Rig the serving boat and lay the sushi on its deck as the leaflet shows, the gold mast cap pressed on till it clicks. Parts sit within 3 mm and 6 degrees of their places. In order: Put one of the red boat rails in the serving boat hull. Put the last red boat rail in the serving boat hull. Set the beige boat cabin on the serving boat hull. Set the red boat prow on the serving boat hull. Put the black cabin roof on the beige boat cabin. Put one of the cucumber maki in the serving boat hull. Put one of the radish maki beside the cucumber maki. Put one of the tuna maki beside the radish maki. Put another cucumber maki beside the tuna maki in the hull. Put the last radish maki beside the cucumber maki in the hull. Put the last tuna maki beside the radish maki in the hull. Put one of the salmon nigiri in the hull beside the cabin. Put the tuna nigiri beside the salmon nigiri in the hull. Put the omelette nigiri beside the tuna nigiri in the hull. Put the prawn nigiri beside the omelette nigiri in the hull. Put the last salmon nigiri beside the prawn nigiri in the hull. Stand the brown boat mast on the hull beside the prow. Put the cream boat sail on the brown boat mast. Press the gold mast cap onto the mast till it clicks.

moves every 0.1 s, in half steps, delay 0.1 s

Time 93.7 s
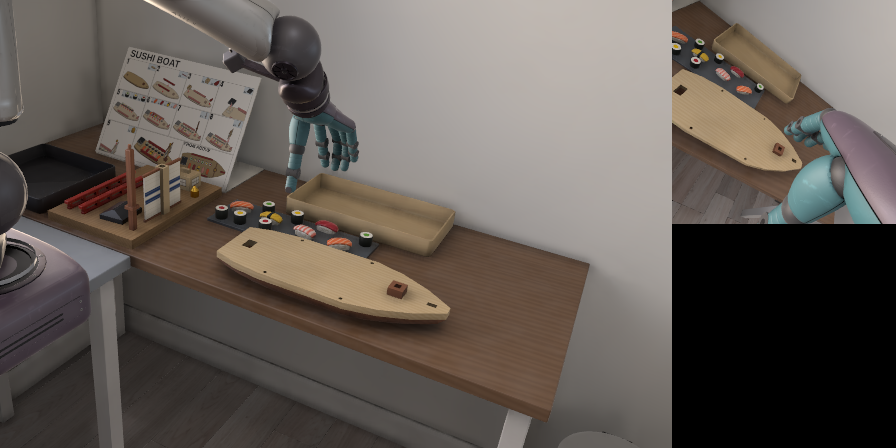C526 R504592482500600500546500589096t515488623i521606624m504606625r487607622l472604602e419501435

hold
R500500498
Ri501500500r500489501l500498501
Ri502500500m501500500r500458494l502476507
Rm502500500r502436467l506446496
Rm502500500r503448447l507438468
Ri501500500r502475456l504461454
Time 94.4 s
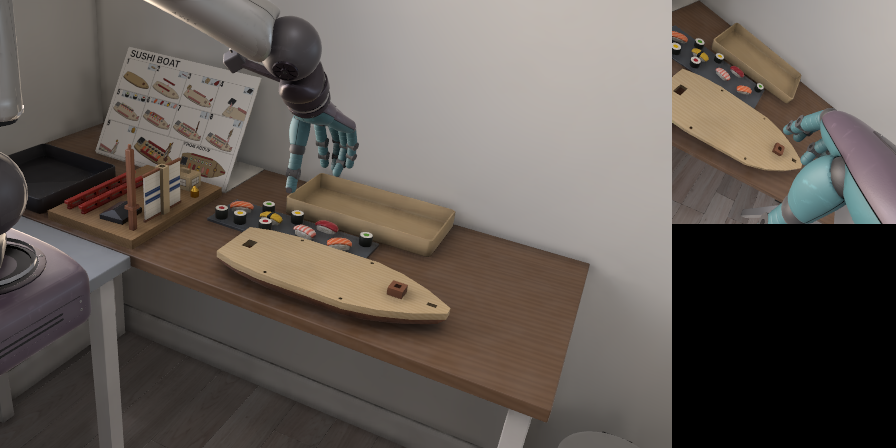C526 R505592482500600500546500589096t515488623i523605624m505606625r488551604l476564606e419501435

Rl502488462
hold
Rr500501495l501500494
Rl500500498 B504497500
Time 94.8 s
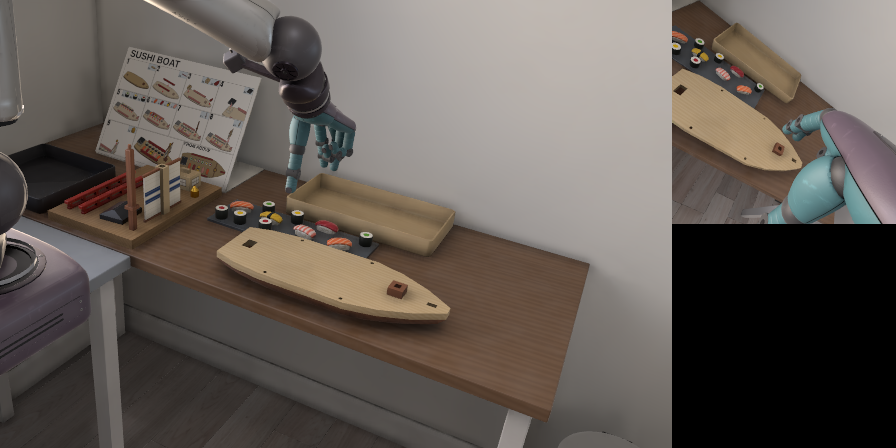C526 R505592482500600500546500589096t515488623i524605624m506606625r490539571l479539561e419501435

B513491500
R500500500 B526482500
B537473501
B545467501
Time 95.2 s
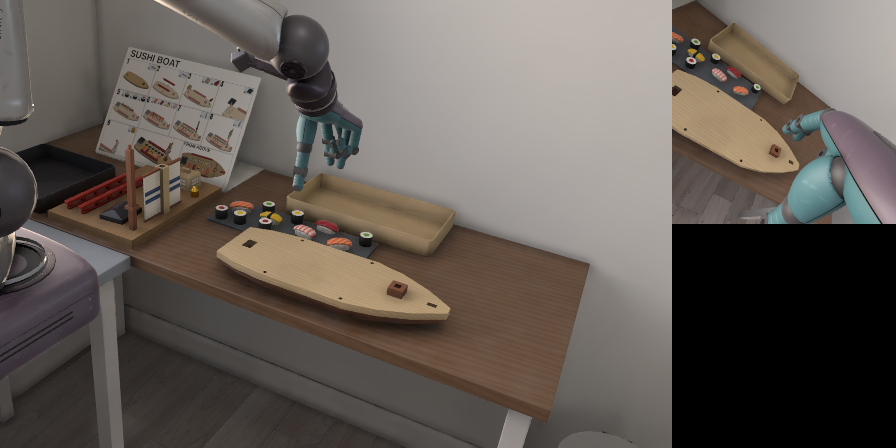C526 R511591485500600500546500589096t515488623i524605624m506606625r490540567l478539560e429501440

B549465501
B548466500
B542470500
B532476500
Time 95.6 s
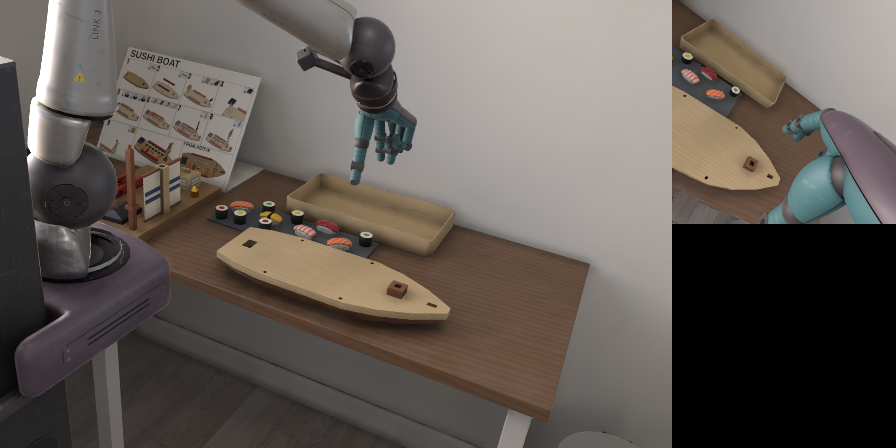C526 R534592497500600500546500589096t515488623i524605624m506606625r490540567l478539560e450501451

B521485501
R494496496
hold
hold
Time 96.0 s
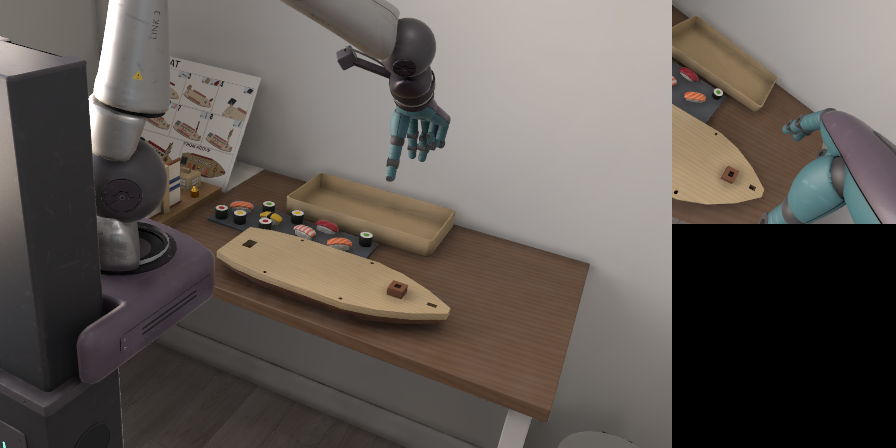C526 R542592501500600500546500589096t515488623i524605624m506606625r490540567l478539560e455500454

hold
hold
hold
hold
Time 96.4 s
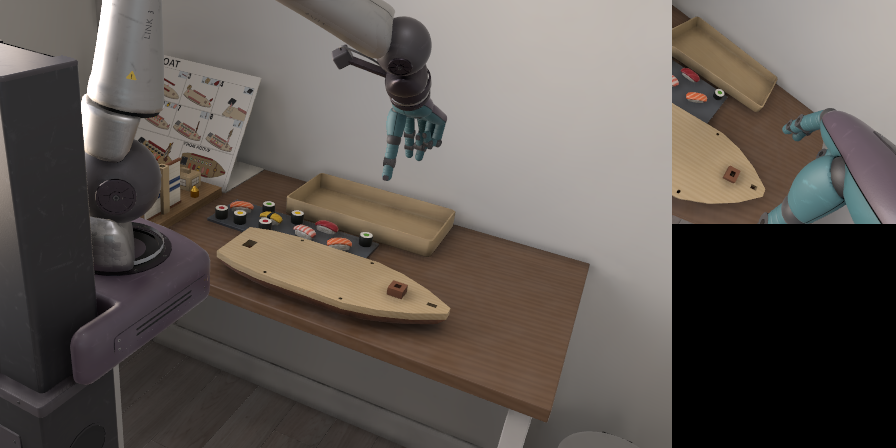C526 R541592501500600500546500589096t515488623i524605624m506606625r490540567l478539560e456501454

hold
hold
R498506498e500508500
R500518498e500518500
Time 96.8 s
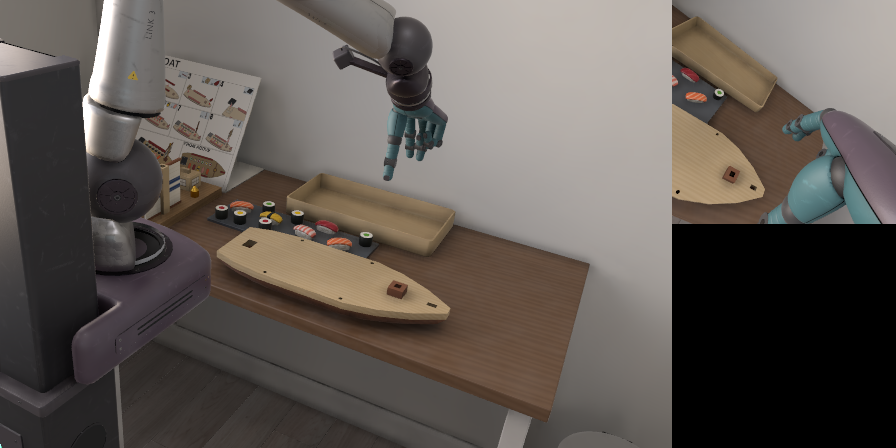C526 R541592501500600500546500589096t515488623i524605624m506606625r490540567l478539560e456501454

R500534498e500534500
R500548500e502548500
R498562500e502556500
R498568500e504560500
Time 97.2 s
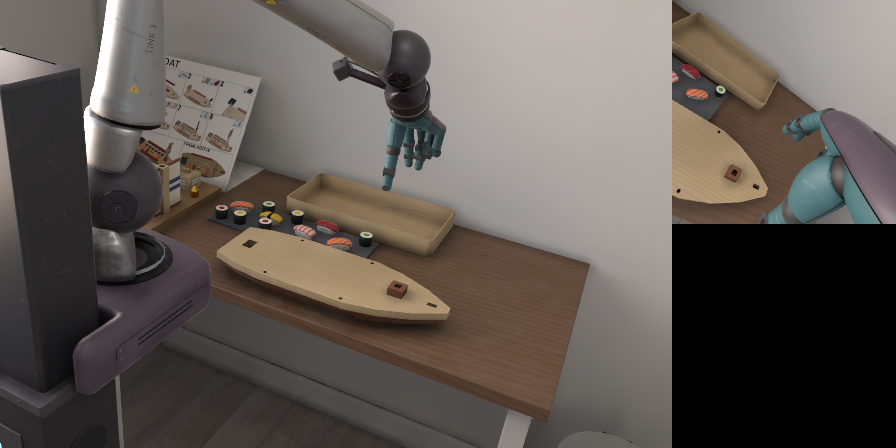C526 R541598501500600500546500589096t515488623i524605624m506606625r490540567l478539560e456507454

R498568498e504560502
R500564498e504560500
R500560498e502560500
R500556500e500560500
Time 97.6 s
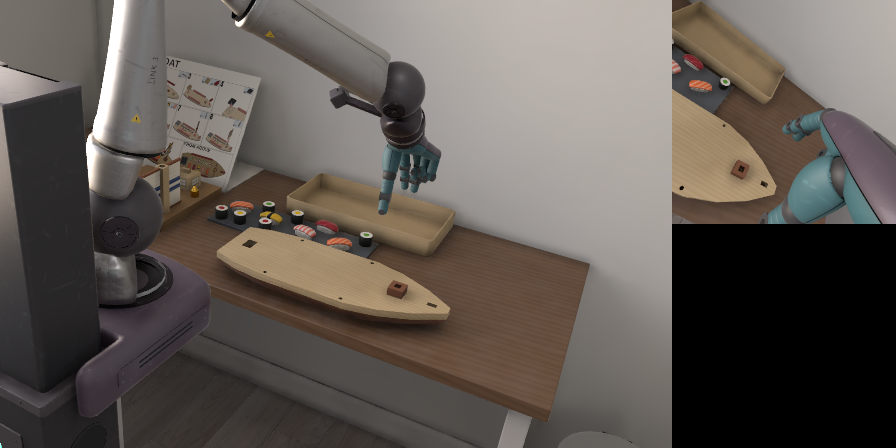C526 R541609501500600500546500589096t515488623i524605624m506606625r490540567l478539560e457516454

R498556500e498560500
R498556500e498560500
R498558498e498560500
R500560498e500560500
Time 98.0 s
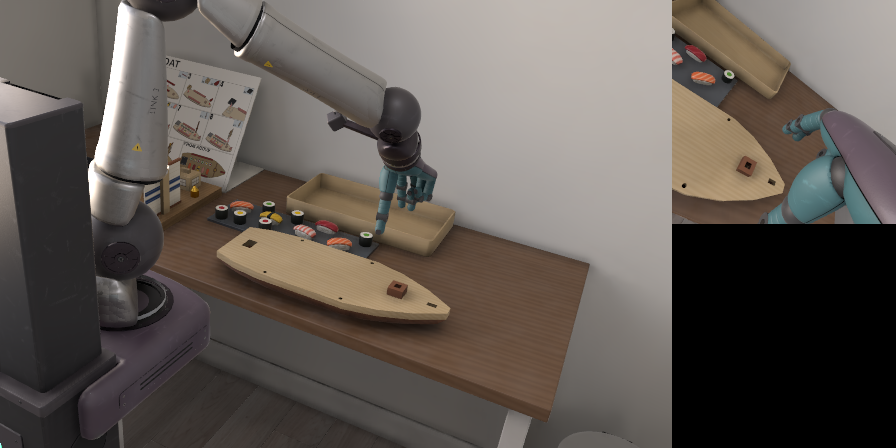C526 R541618501500600500546500589096t515488623i524605624m506606625r490540567l478539560e457525454

R500558498e500560500
R500558498e500560500
R500556498e500560500
R498558498e500560500
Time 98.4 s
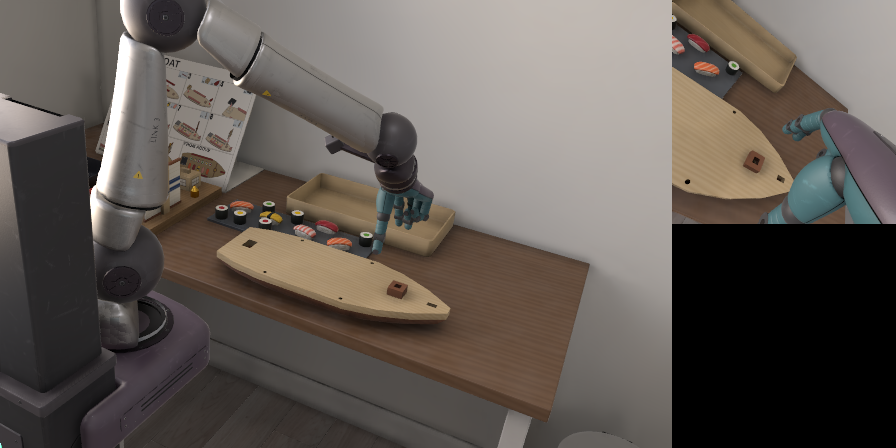C526 R541627501500600500546500589096t515488623i524605624m506606625r490540567l478539560e457534454

R498556500e498558500
R498548500e496558500
R500534500e494546498
hold
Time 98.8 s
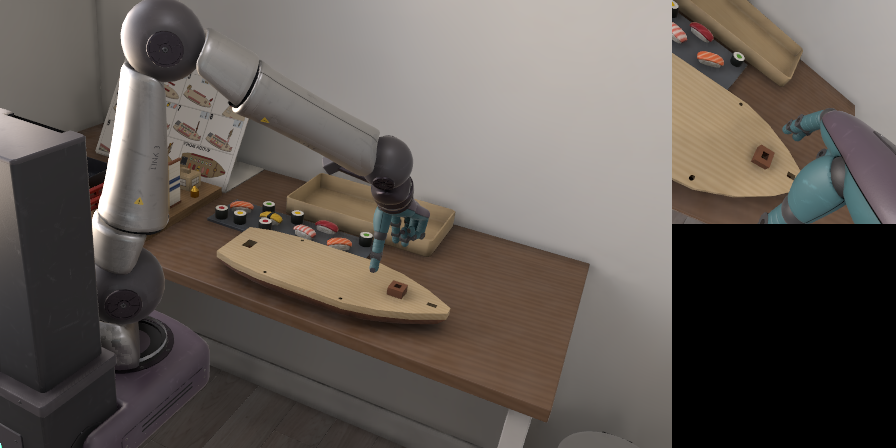C526 R541635501500600500546500589096t515488623i524605624m506606625r490540567l478539560e456543454

hold
hold
hold
R483502511500496500500t500502501i500497501m500498500
R467500527500488502500t500512501i500485501m500488500
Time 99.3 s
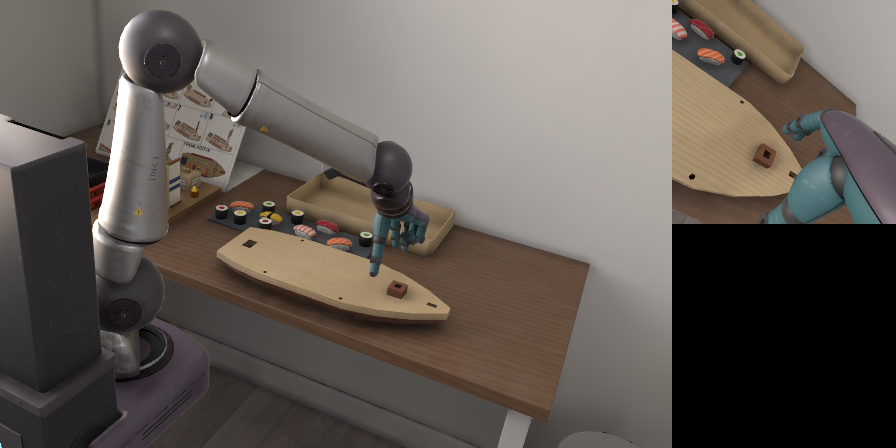C526 R541636501500600500546500589096t515488623i524605624m506606625r490540567l478539560e456545454

R440498549500476502500t500511501
R417496568502466502500t500514501i500489500m500488500
R400496584502458504500t500512500i500490500m500488500
R390496591502454504500t500512500i500489500m500488500
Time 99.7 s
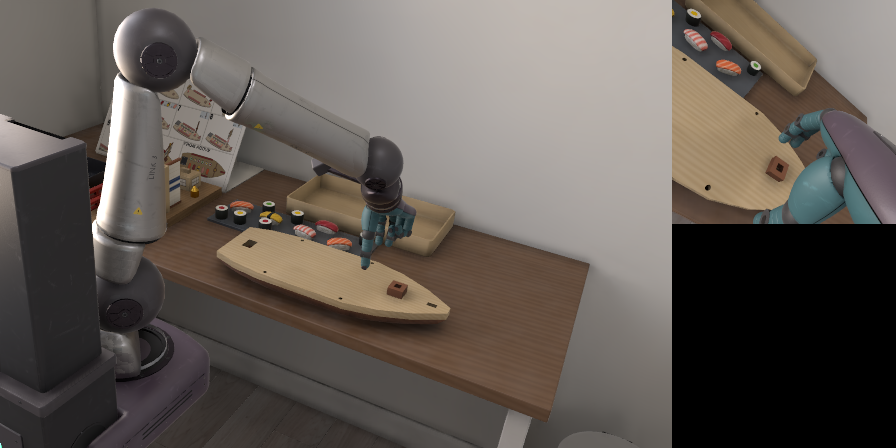C526 R532635509499600500535500594075t515502625i524590626m506593625r490540567l478539560e452544454

R386496595502452504500t500512500i500489500m500488500
R382494595502450504500t500511500i500489500m500488500
R382494593502450504500t500510500i500488500m500488500
R382496593500450506500t500509500i500489500m500488500
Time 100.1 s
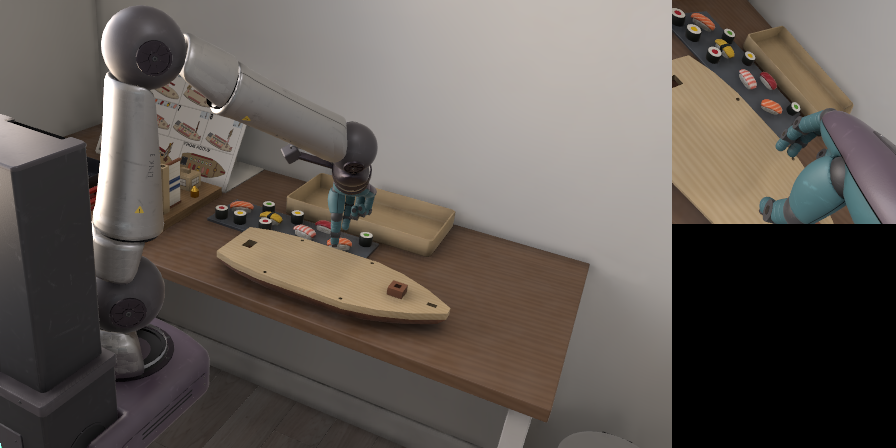C526 R515635523497600500510500600046t515516625i524576626m506577625r490540567l478539560e450544454

R382496593500450506500t500509500m500495500
R382496593500450506500t500503500m500495500
R380494593500450504500t500504500
R380494591500450504500t500503499i500498499m500497499r500500499
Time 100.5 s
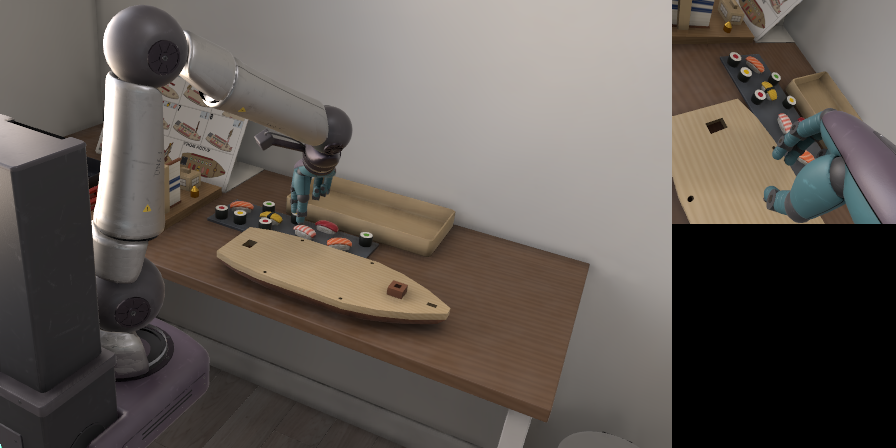C526 R496634538495600498483501599028t515524625i524567626m506568626r490540567l478539560e452544456

R378496589500450504500t501509498i500495499m500495499r500500497l501500498
R378496589500450506500t500501500i500501500m501500500r500500499l501500500
R376496587500450506500i500502500
R374494587500450506500r500500501l500500501
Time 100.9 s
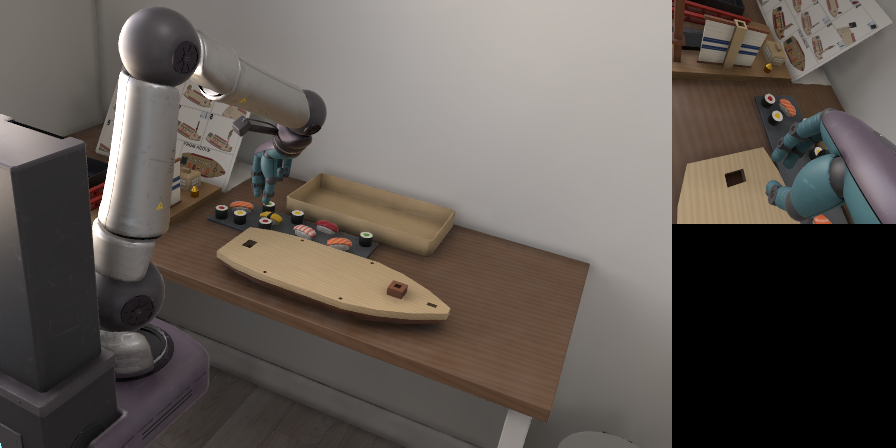C526 R478634551493600496457501590021t516529624i524565625m506565625r490540565l479539559e456546462

R374494585498450504500i500501500m500501500
R374494583498450504500
R372494580498450504500
R370494578498450504500
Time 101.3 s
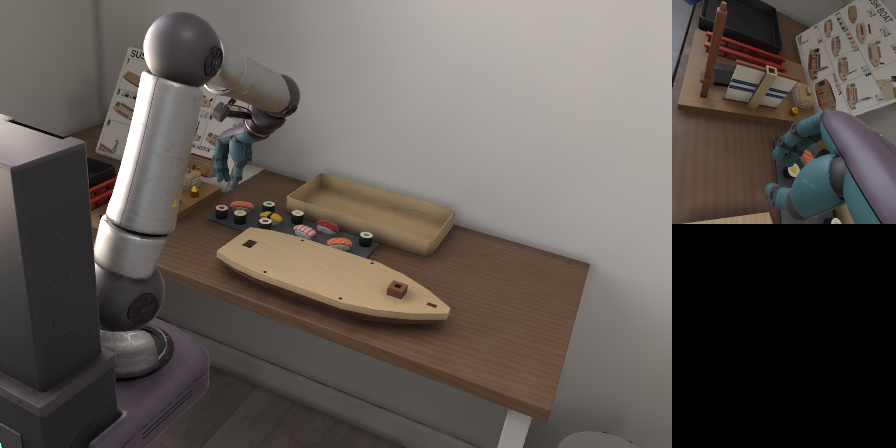C526 R458633565493599493435501576025t515527624i524567625m507567625r490540566l479539560e461549473

R370494576498452504500
R369494574498452504500
R367496572498454504500
R365496568498460502500
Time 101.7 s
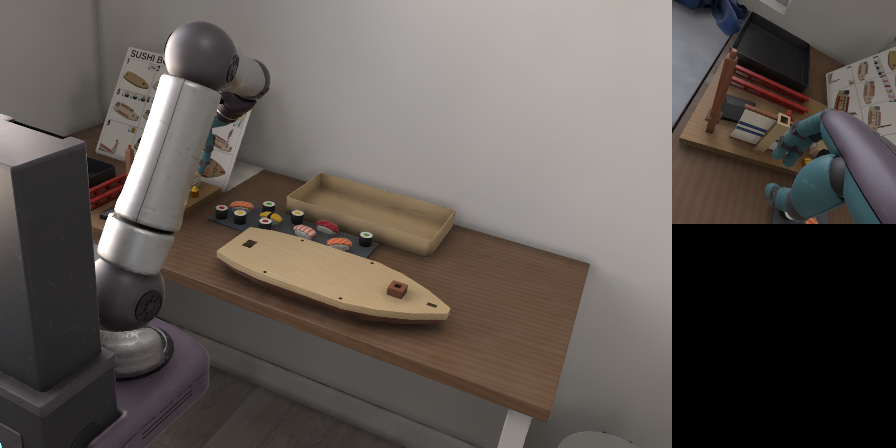C526 R438632577493599489417501556025t515527624i524567625m507567625r490540566l479539560e463555488

R365496566500472502500
R363494562
R365496562
R363500562
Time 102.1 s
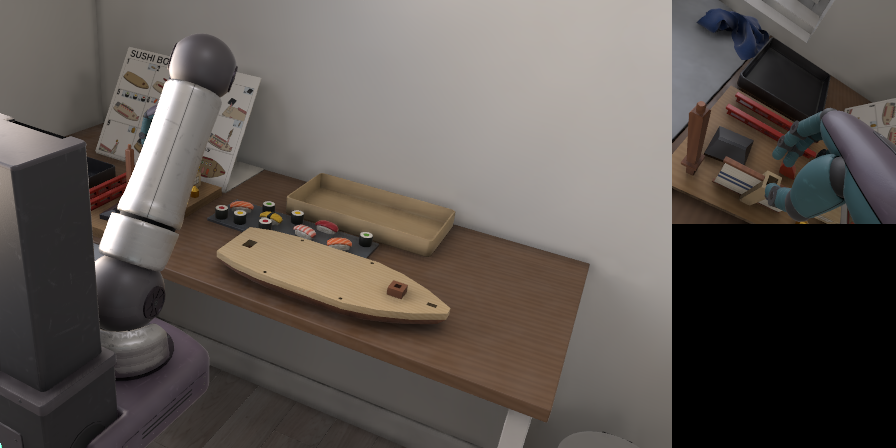C526 R417632587494599487410500543025t515527624i524567625m507567625r490540566l479539560e458562501

R365512562
R369526560
R379550555
R396576545
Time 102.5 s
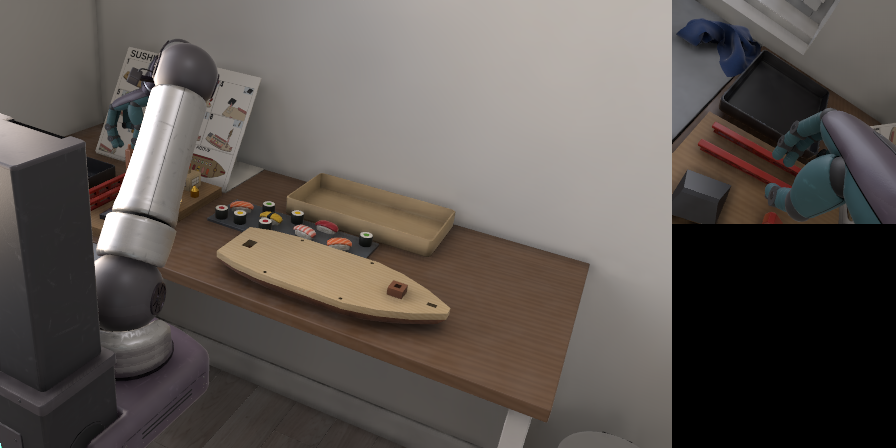C526 R397634597494599487410500543025t515527624i524567625m507567625r490540566l479539560e449570512

R427602531
R457614518
R482606507
R494584502
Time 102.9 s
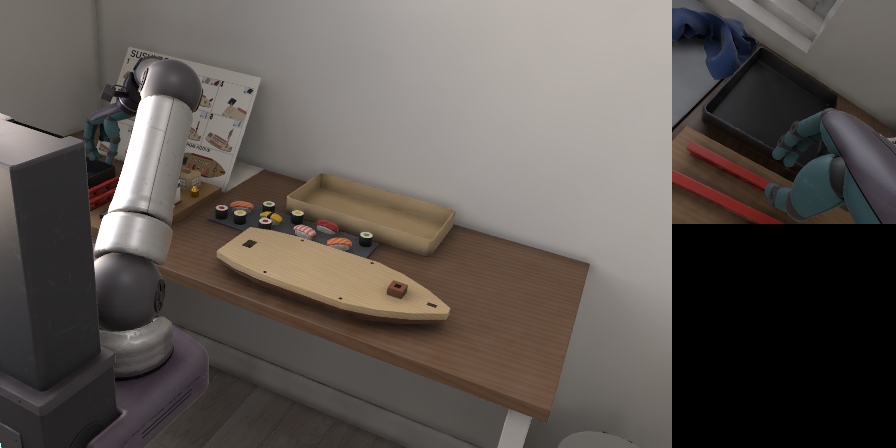C526 R385649602494599487410500543025t515527624i524567625m507567625r490540566l479539560e444579520

R498552498
hold
hold
hold
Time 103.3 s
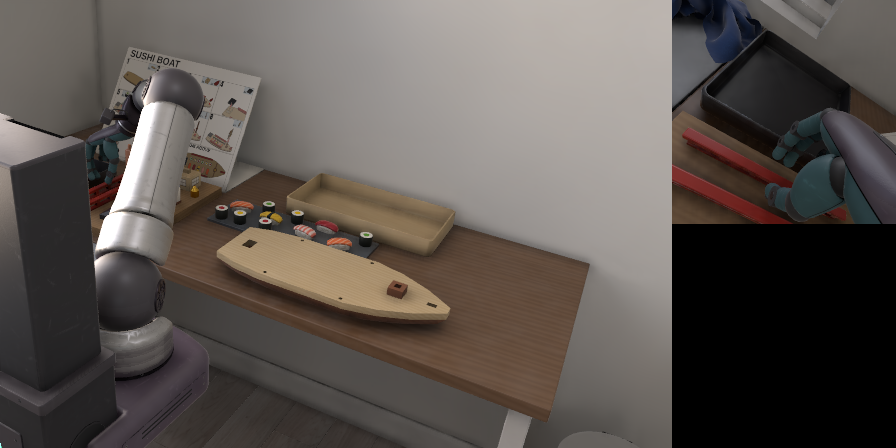C526 R385658602494599487410500543025t515527624i524567625m507567625r490540566l479539560e445581521

hold
R500498498500498500500
hold
R500502498
R502512498
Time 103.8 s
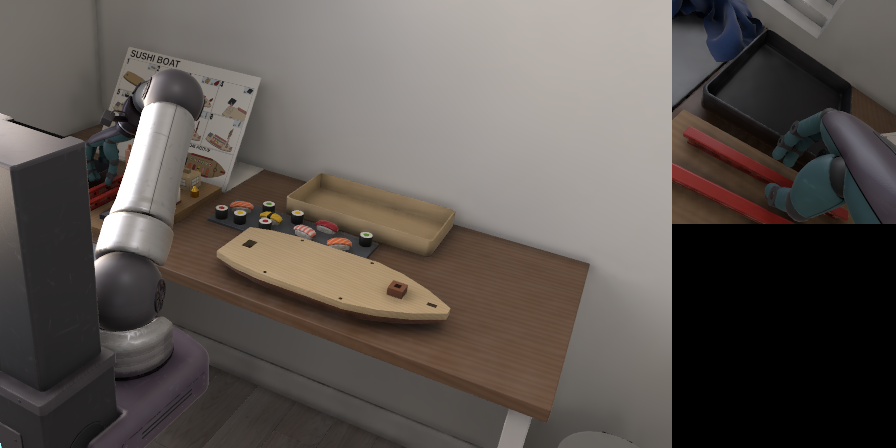C526 R385658602494599487409500542025t515527624i524567625m507567625r490540566l479539560e445581522

R502518496
R502522498
R502518498
hold
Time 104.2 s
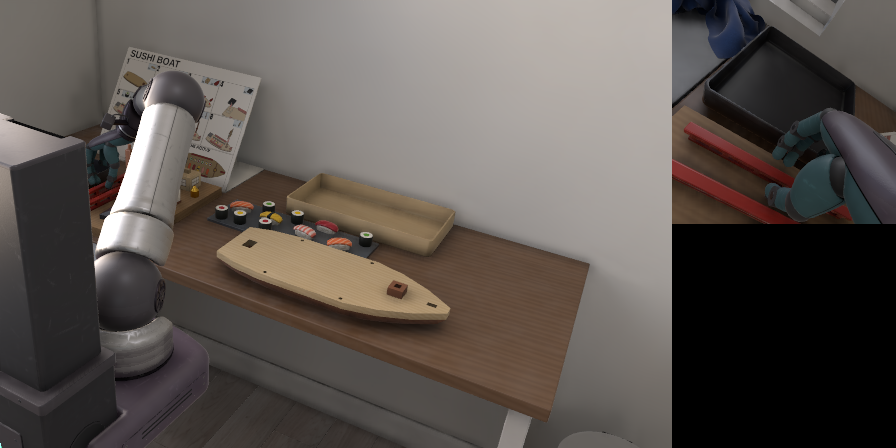C526 R385661602494599487409500542025t515527624i524567625m507567625r490540566l479539560e445582522

hold
hold
hold
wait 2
R500496496
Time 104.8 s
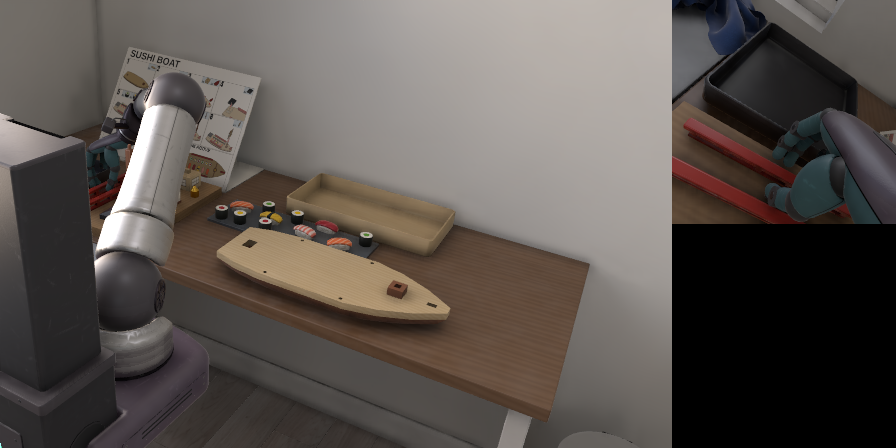C526 R385662602494599487409500542025t515527624i524567625m507567625r490540566l479539560e445583523

R500496494
hold
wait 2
Rt500506500i500496500m500495500
hold
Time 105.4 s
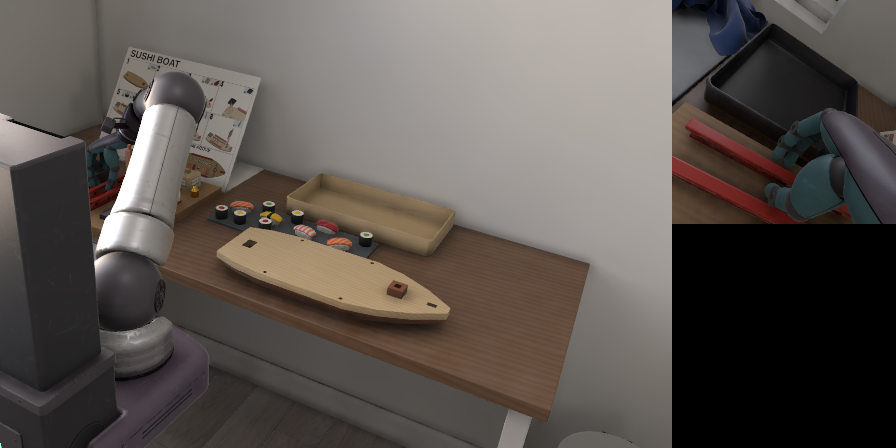C526 R385662602494599487409500542024t515528625i524566625m507566625r490540566l479539560e445582522

Ri500495500m500495500
Rt500505500i500495500m500495500
Rt500505500i500495500m500495500
Ri500495500m500495500
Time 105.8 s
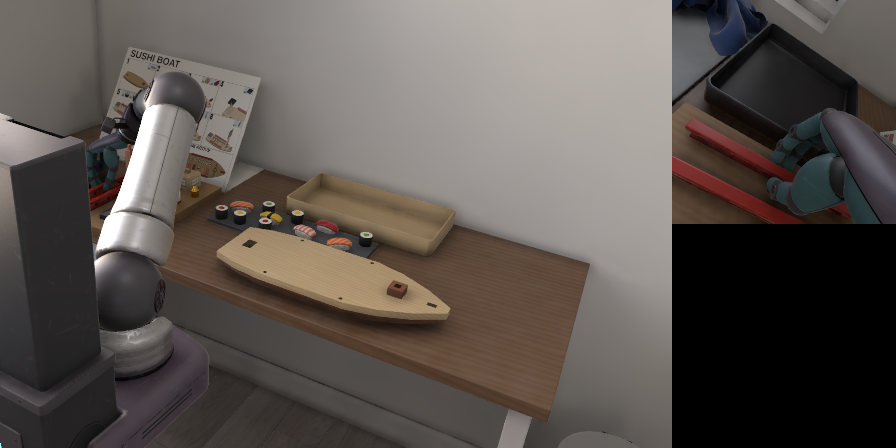C526 R385662602494599487409500542011t515534625i524560625m507560625r490540566l479539560e445582522

Rt500500499i500495500m500499500
Rt500506498i500498499m499498499
Rt501514495i499495498m499494497r500500498l500500498
Rt502522492i498493496m499491495r500500497l501500497
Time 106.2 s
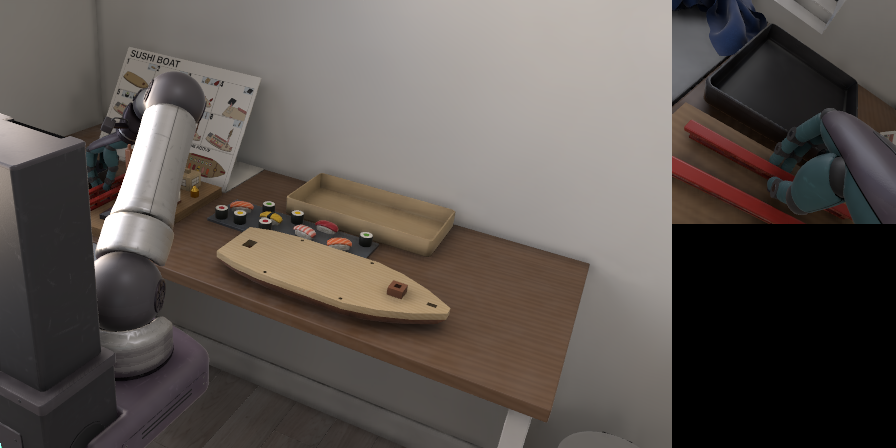C526 R385662602494599487409500542008t515535624i524558625m506558625r490540566l479539559e445582522

R502496498t502522492i498491496m500490495
R502482498i498490496r500500497l501501497
R502462498r500500497
R500434498t502520492l500500498
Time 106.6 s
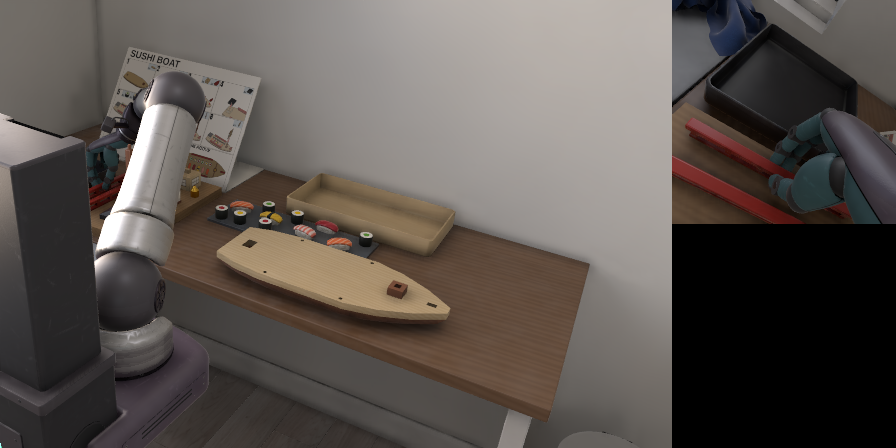C526 R385660602494599487409500542007t515537624i524558625m507558625r490540562l479540555e445582522

R500406498r500500497l500500498
R502380498
R508364494500502500500r500501497l500501498
R532360489500512500500
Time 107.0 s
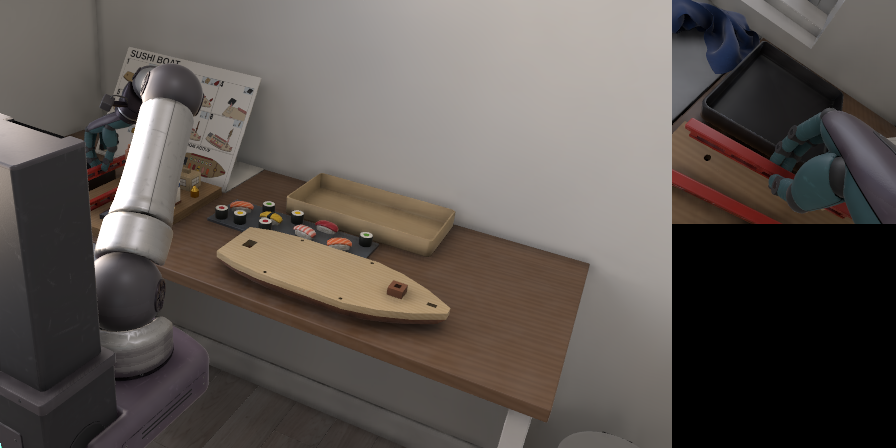C526 R385644602494599487409500542007t515537624i524558625m507558625r490540559l479540553e444577518

R561370483500524500500
R597396476500534500500r500501498l500501498e529426425
R623422469500540500500
R640450466500544500500
